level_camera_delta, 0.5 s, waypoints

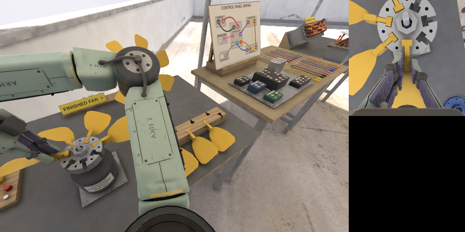R -363 355 216, 26 96 12, 33 3 -94, 13. Base. Camera 559, 0 69 73, 100 0 0

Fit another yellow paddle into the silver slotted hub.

R497512499499499491494 B500500500
